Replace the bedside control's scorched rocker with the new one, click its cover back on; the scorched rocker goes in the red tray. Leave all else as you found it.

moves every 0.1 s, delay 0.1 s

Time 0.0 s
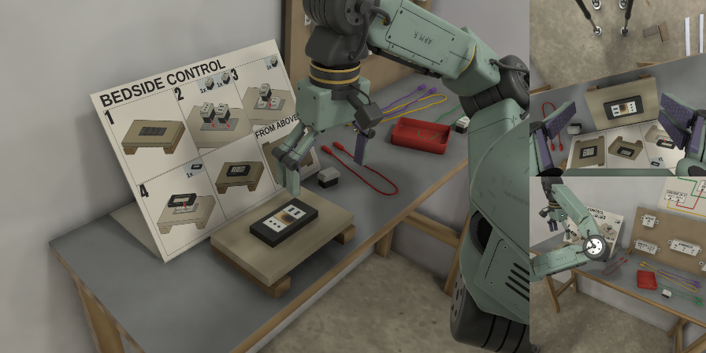C534 R518593386500600500415500448120e590575419

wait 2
R499500498 B500498500
R497500497 B501496500
R496500496 B502494500
R494500495 B502493500
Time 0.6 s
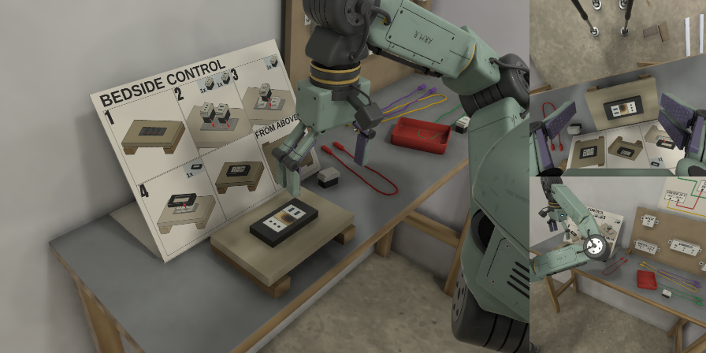C534 R518593386500600500415500448120e590574420

R493500494 B502492500
R493500493 B502490500
R492500492 B503488500
R491500491 B503487500
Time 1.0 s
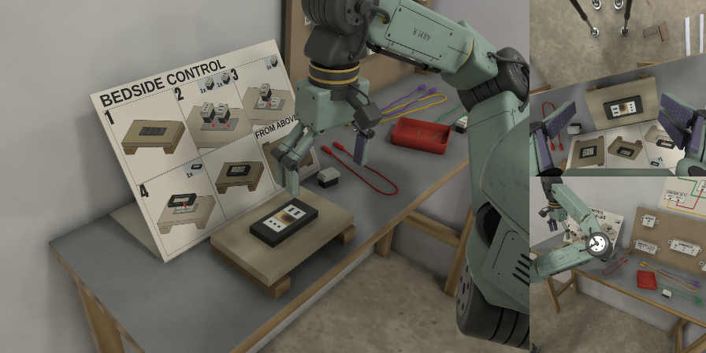C534 R518593386500600500415500448120e590572423

R490500490 B503486500
R489500489 B503485500
R489500489 B504485500
R488500489 B504484500
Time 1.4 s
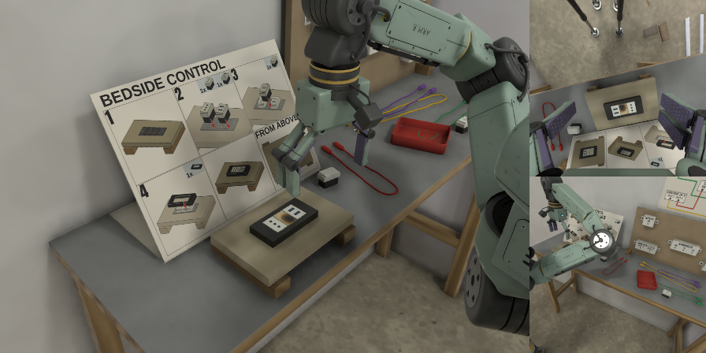C534 R518593386500600500415500448120e589569427

R488500488 B504484500
R488500488 B504483500
R488500488e489490496 B504483500
R488500488 B504483500
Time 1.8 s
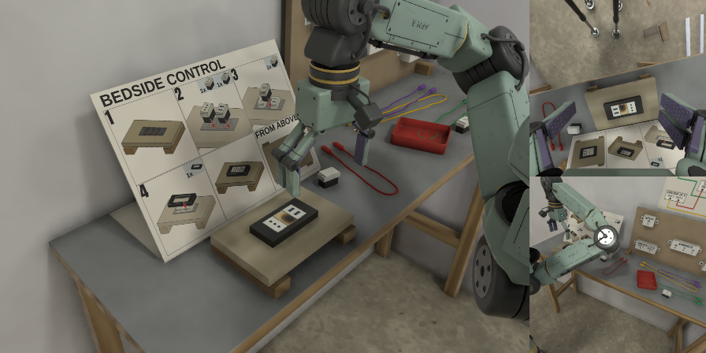C534 R518593386500600500415500448120e589565431

R489500488 B504484500
R489500489 B504485500
R489500490 B504485500
R490500491 B503486500
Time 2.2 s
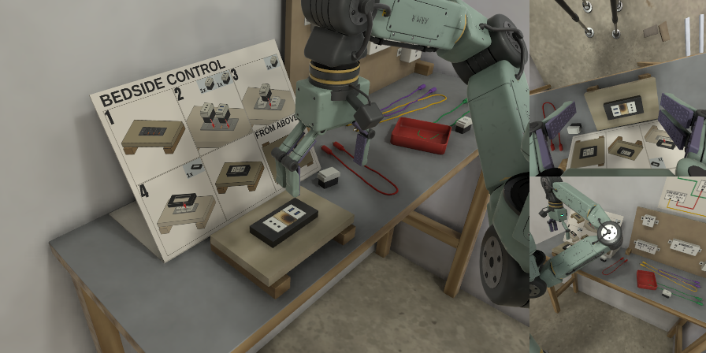C534 R518593386500600500415500448120e589563433

R491500491 B503488500
R492500492 B502489500
R493500493 B502490500
R495500495 B502492500
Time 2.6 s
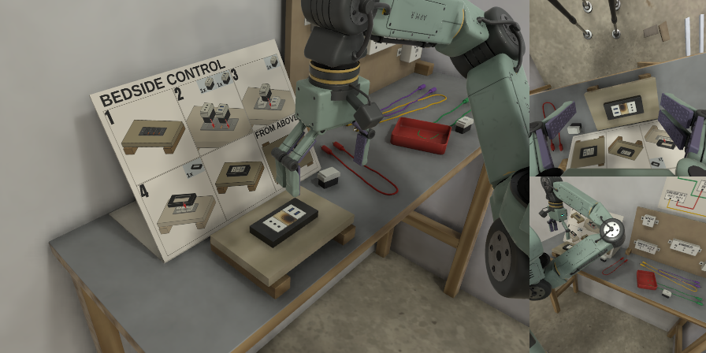C534 R518593386500600500415500448120e588560436

R496500495 B502494500
R496500497 B501496500
R498500498 B500497500
hold
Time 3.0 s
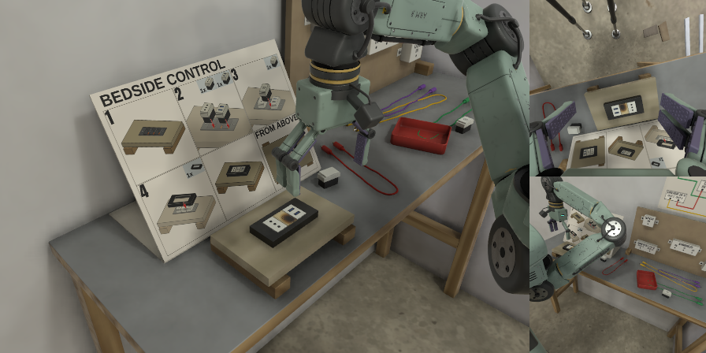C534 R518593386500600500415500448120e588560437

hold
hold
R497502502500507500460e496505503
R495505505500514500460e494508505
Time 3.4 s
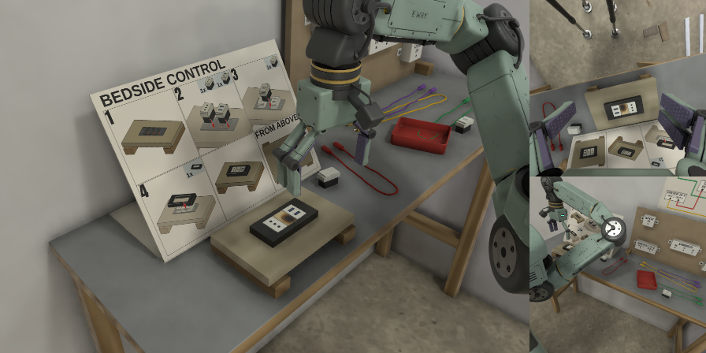C534 R518593386500600500413500451120e587560437

R491509509500522500460e497505503
R490510510500527500460e496506504
R489511511500531500462e496505503
R488511512500532500500e494509505
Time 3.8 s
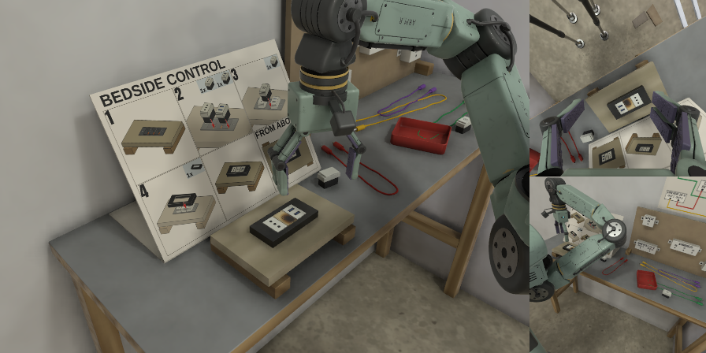C534 R514597390500600500401500485093e585563439

R488512512500532500500e498504502
R488512511500532500500e497505502
R488513512500532500500e497506503
R488514512500531501500e497504502
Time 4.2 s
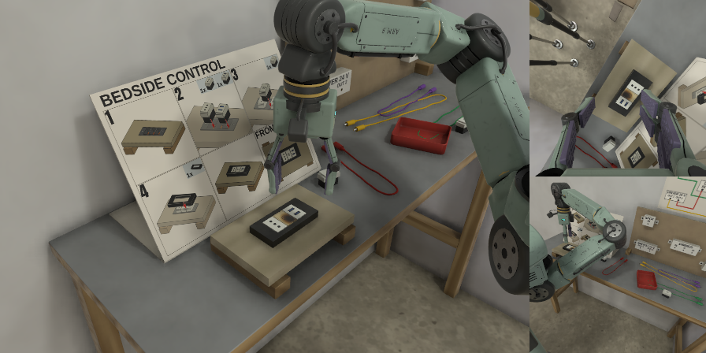C534 R509603395501600500405501532072e584565440

R488515511501530501500e495508504
R489516510501529500500e495508504
R492517508500522500500
R495516505500515500500
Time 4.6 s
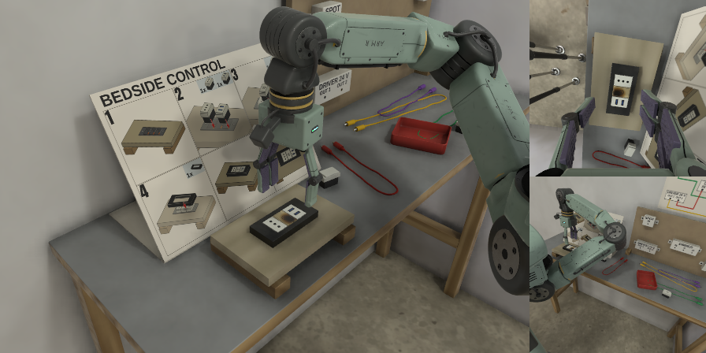C534 R505608399501600500423500563072e582567441

R498511502500508501500
R499504501
hold
hold
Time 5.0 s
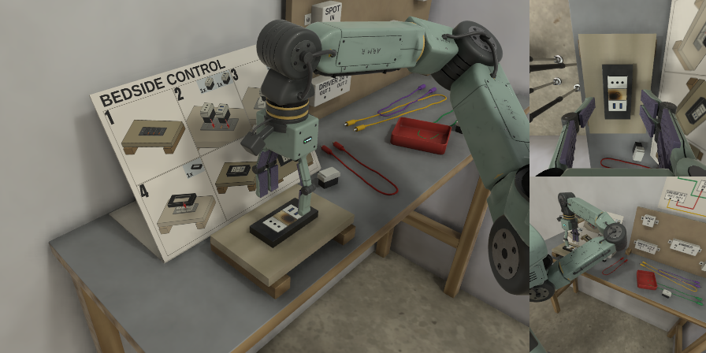C534 R504612400500600500430500571072e583568441

R500510500
R500521500
R500526500
R500523500500500500492
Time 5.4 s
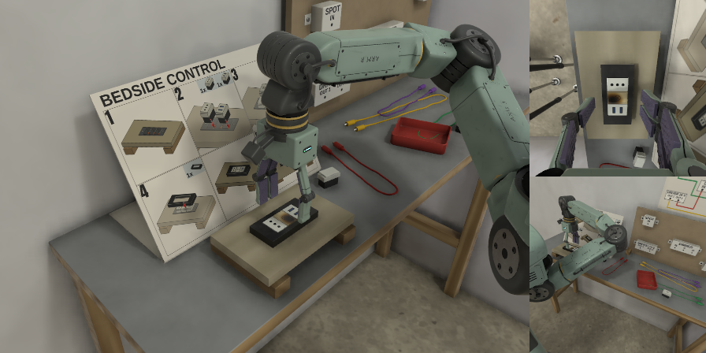C534 R504619400500600500429500571072e583570443

R501515500
R501509500
R500504500
hold
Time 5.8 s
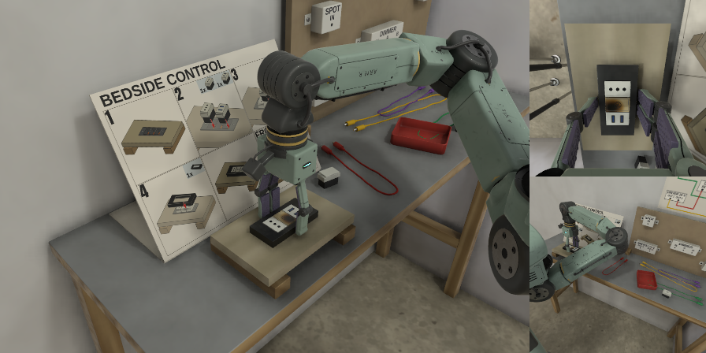C534 R504623400500600500429500571064e583572444

R500500500
R500499500500500500477
hold
R500500500
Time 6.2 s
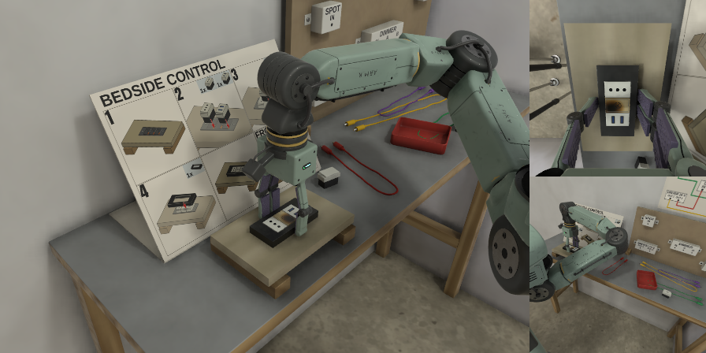C534 R504623400500600500429500571057e583572444

hold
hold
hold
hold
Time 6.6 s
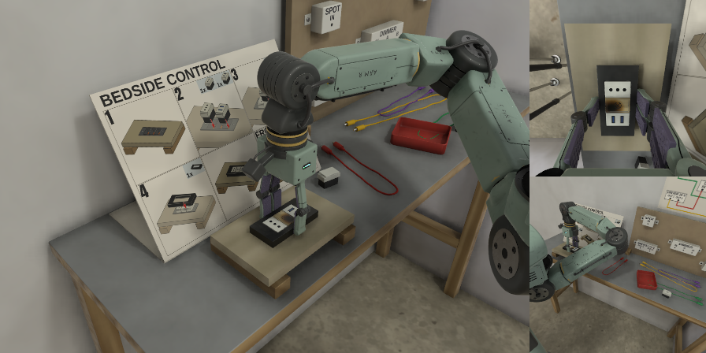C534 R504623400500600500429500571055e583572444

hold
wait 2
R500498500
R500494500
R500488500
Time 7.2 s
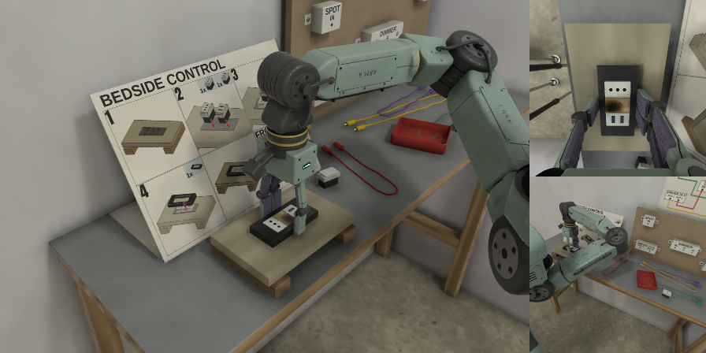C534 R504623400500600500429500571055e583572444

R499483499
R494480494e490495496
R487479487e476502498
R477486476e463501494
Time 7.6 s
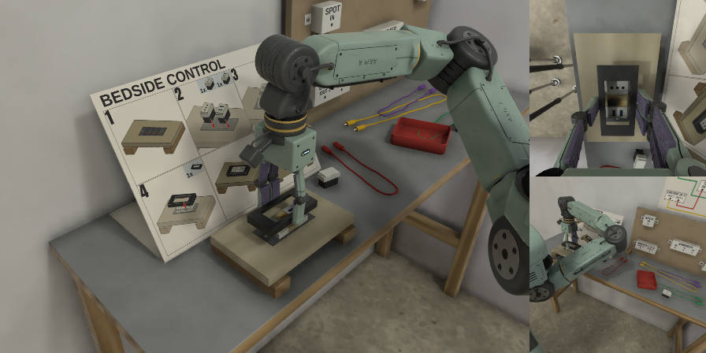C534 R502615398500600500429500571055e579571442

R469495467e455495488
R465500463e453494483
R464500463e449506484
R463500462e449508481
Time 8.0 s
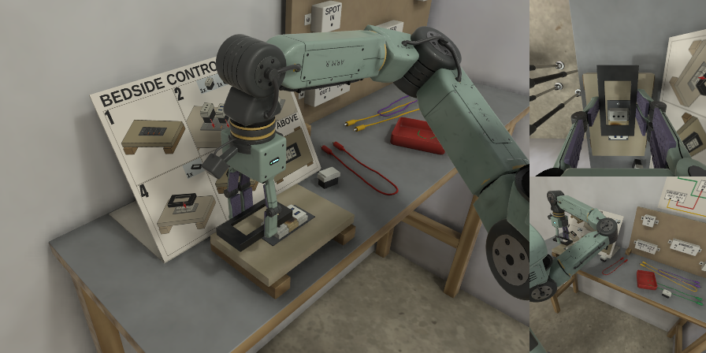C534 R488613383501600500429500571055e559570436

R464502463e454503478
R467509465
R471519469
R481533481
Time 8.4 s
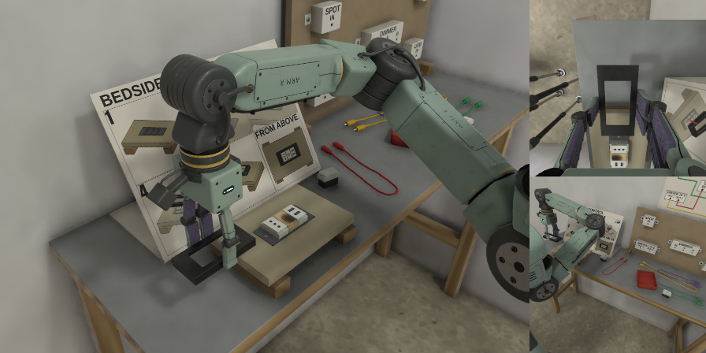C534 R476616370501600500429500571055e544571429

R491541492
R499537499
R501528500
R500518500
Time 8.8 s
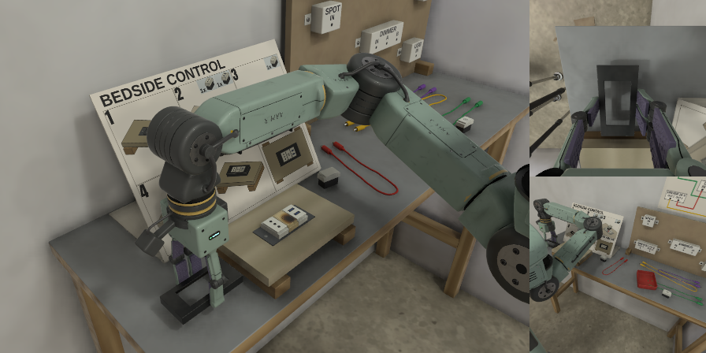C534 R472631366500600500429500571055e538578428

R500511501
R500505501
hold
hold
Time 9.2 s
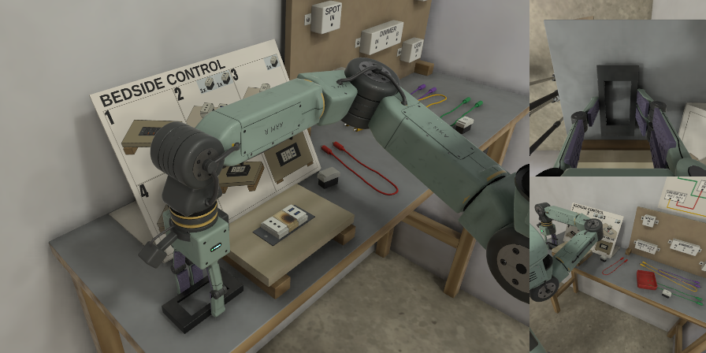C534 R472634367500600500429500571055e538579428

R500500500500500500515
R500500500500500500512
hold
hold
R500499500
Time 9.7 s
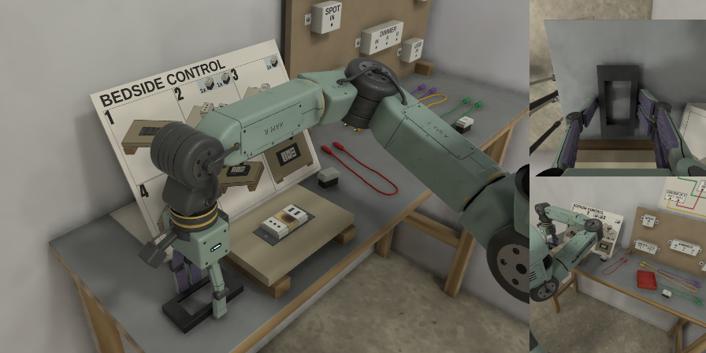C534 R472634367500600500429500571067e538579428

R500490500
R501478500
R501464501
R504457504500500500493
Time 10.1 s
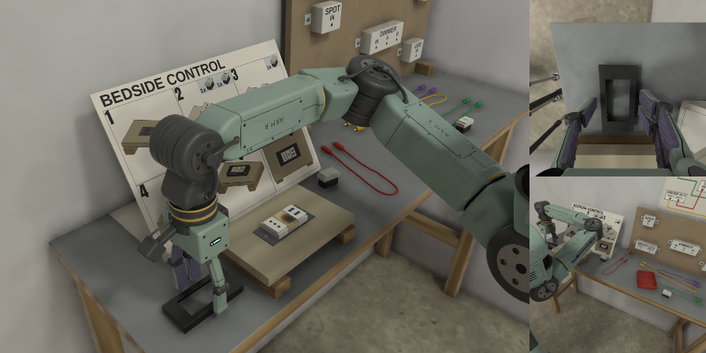C534 R472630367500600500429500571067e539577428

R514464515
R525476527
R532490535
R535497537
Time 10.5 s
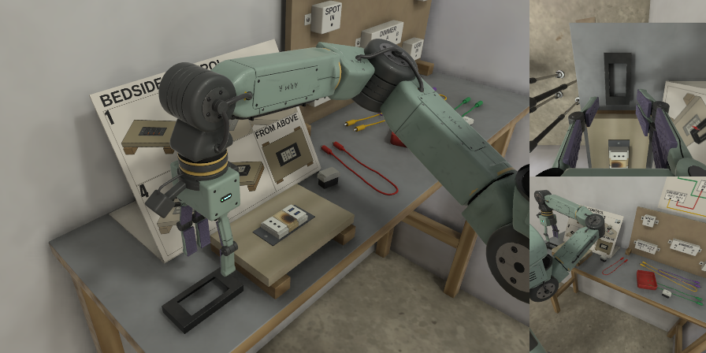C534 R478616372499600500429500571060e546571430

R536501537
R536502537
R535502537
R532502534
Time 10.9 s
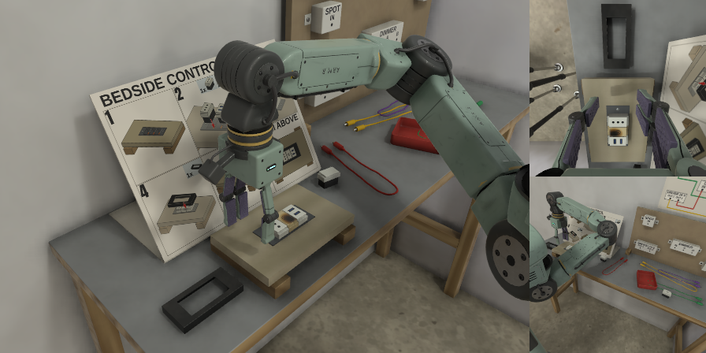C534 R494615389499600500429500571060e568574442

R526501528
R519501519
R510501510
hold
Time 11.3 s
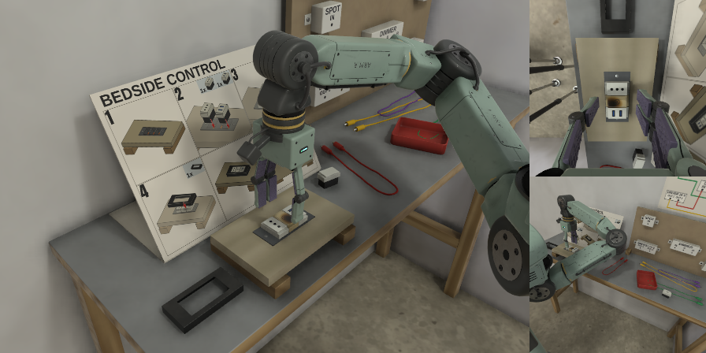C534 R504616400499600500429500571060e579577445

hold
hold
R500512500e498508502
R500523500500500500492
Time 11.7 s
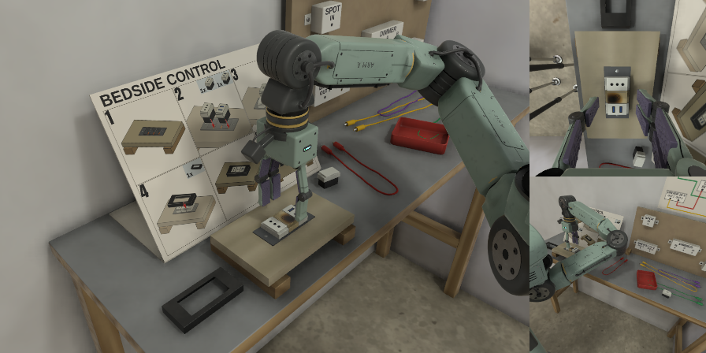C534 R504616400500600500429500571060e579577445

R500522500
R500511500
R500504500
hold
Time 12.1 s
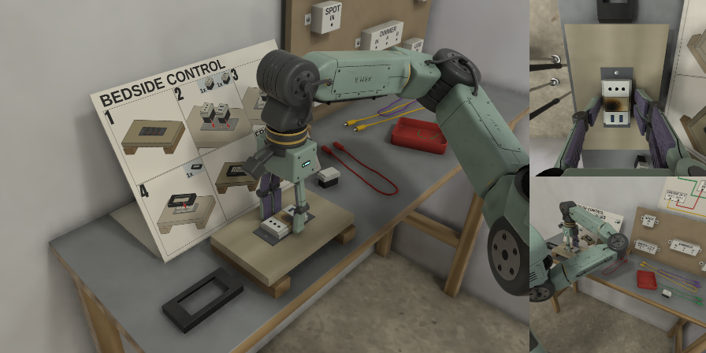C534 R504623400500600500429500571052e579581447

R500500500
R500499500500500500477
hold
R500500500
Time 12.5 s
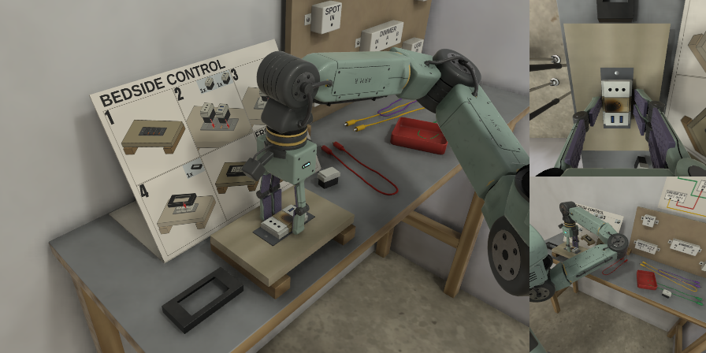C534 R504623400500600500429500571049e579581447

hold
hold
hold
hold
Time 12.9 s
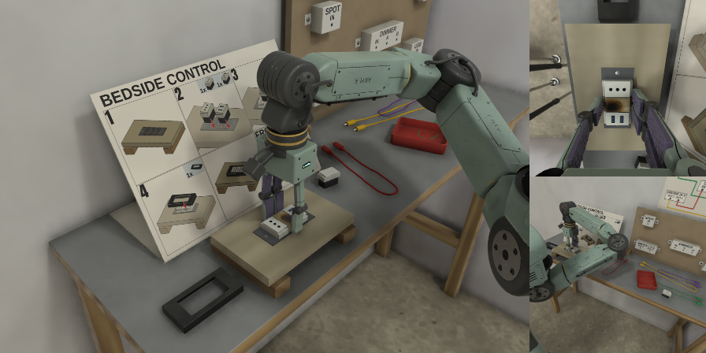C534 R504623400500600500429500571043e579581447

hold
hold
hold
R500497500
R500492500
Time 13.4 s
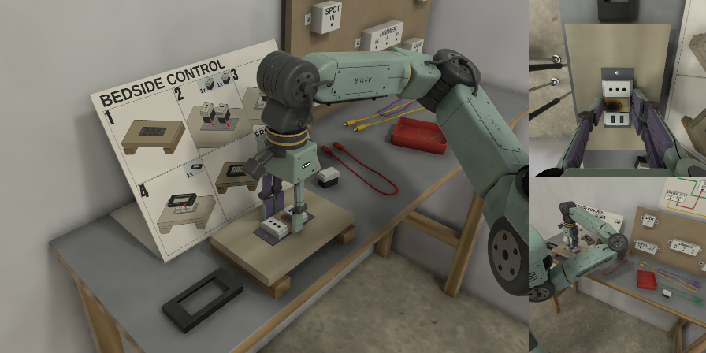C534 R504623400500600499429501571043e579581447

R500486500
R500482500
R500481500
R500482501
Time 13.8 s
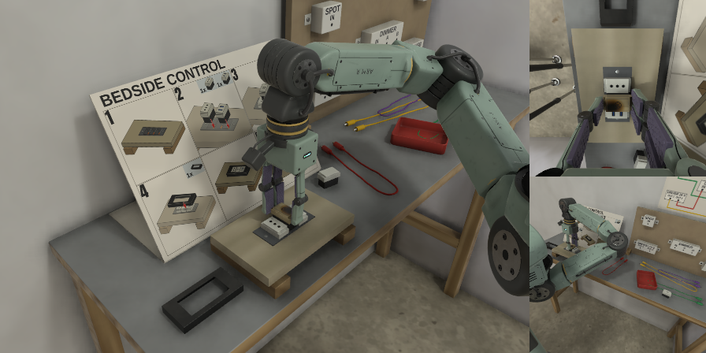C534 R504617400500600500429500571043e579578446

R505480506500502500500
R512480513500505500500
R523487525500510500500
R532496535500513499500
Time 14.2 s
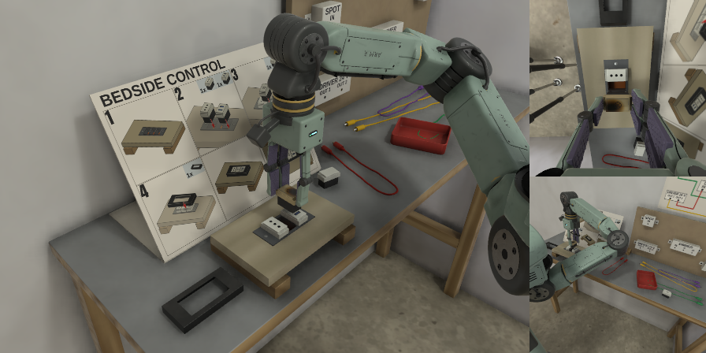C534 R507610404499600500433500574043e582576445

R538501540500515499500e553500499
R538501541500515499500e557494493
R539501541501515500500
R538501541500515500500
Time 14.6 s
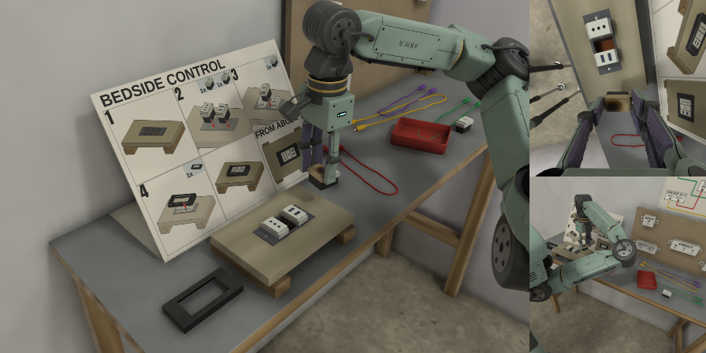C534 R522610420500600499450500586043e603576445

R538501541500515499500e544505490
R538501542500515499500e545494482
R538501541501515499500e542493480
R538501540501515500500e536500483
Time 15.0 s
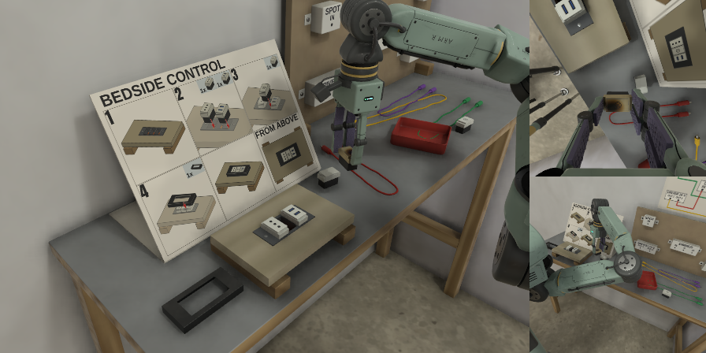C534 R540610439500600499472500596043e626576438

R538501541501515500500
R537501541500515500500
R538502541500515499500e524496483
R539501541500515499500e522489480
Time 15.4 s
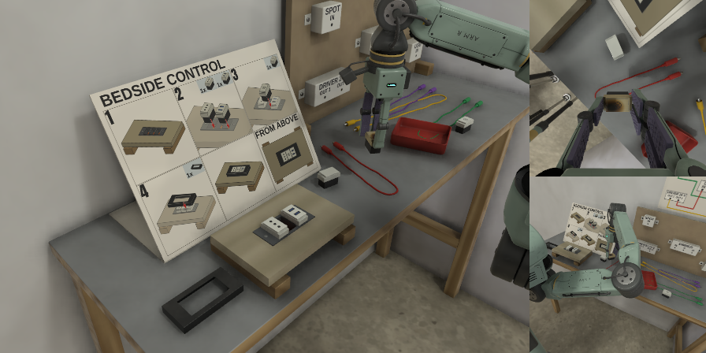C534 R556611456499600499493501600043e638578432

R538500540501516499500e518492483
R537501541501515500500e514500489
R537502541501515500500
R538501541501515499500
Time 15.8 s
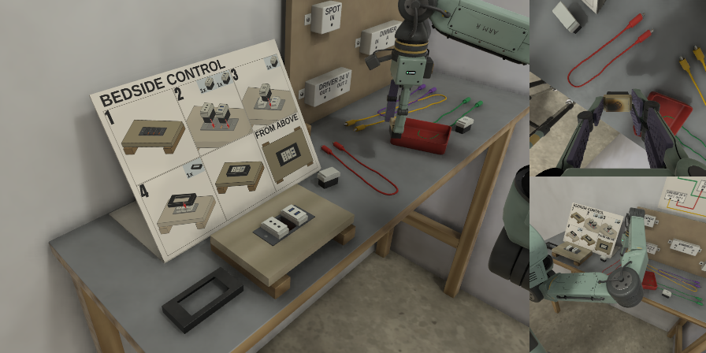C534 R571611473499600499515501599043e645576427

R537501540501515499500
R537502540501515499500
R536506539501514500500
R532510535501513500500
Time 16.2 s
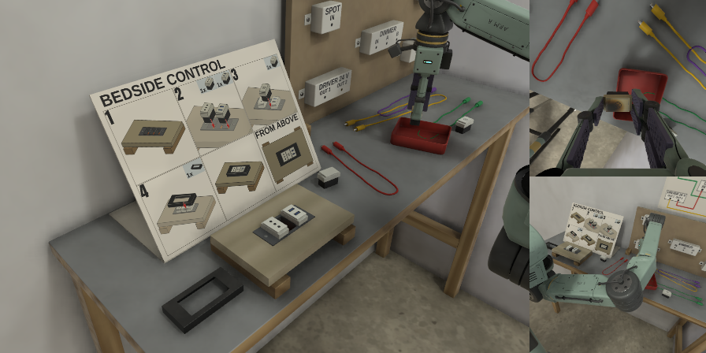C534 R587612490500600500536501593043e646578426

R523517525500509500500
R512519514501505499500
R503513505
hold
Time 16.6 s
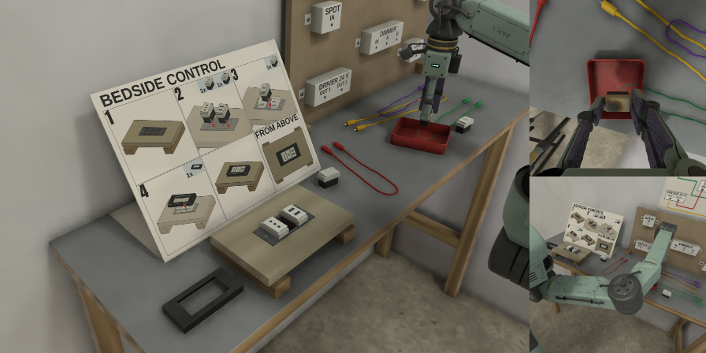C534 R594619497500600500544500590043e646580427

R499500500
hold
R499502500
R498509499
R498516498
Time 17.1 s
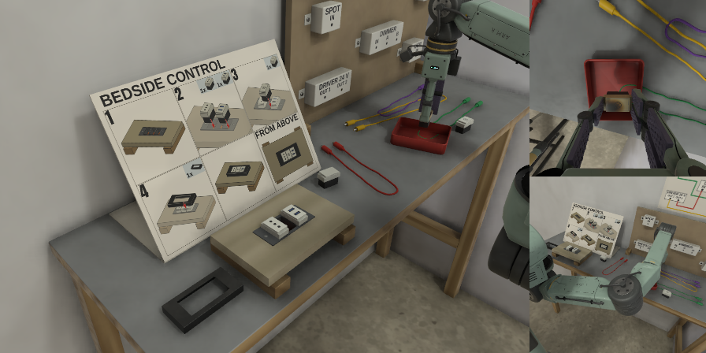C534 R593619497500600500544500590043e646581427

R498519498
R497518498
R498514498
R499510499500500500517
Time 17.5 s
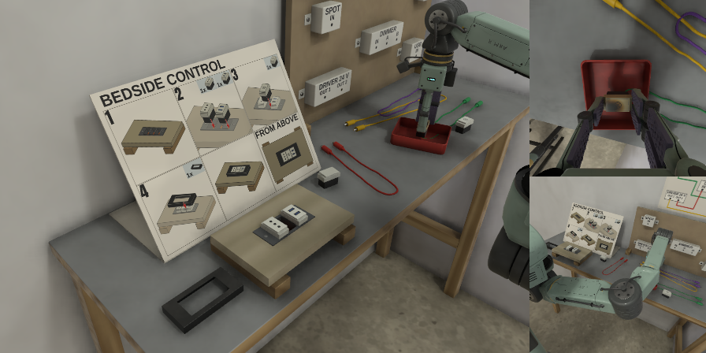C534 R592627496500600500544500590043e648585427

R500506500
R500502500
R500500500
hold
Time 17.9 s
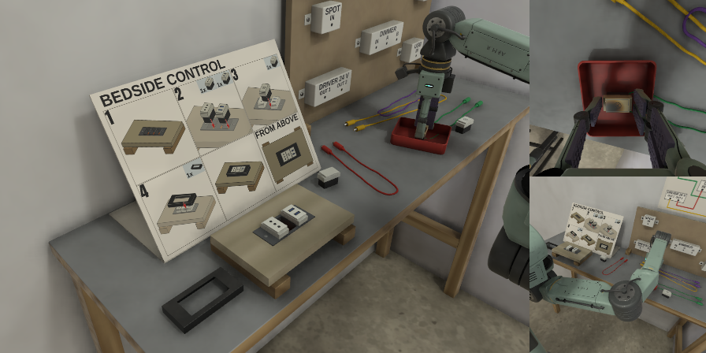C534 R592629496500600500544500590058e648585427

hold
hold
hold
R500488500
R502477501500501500500
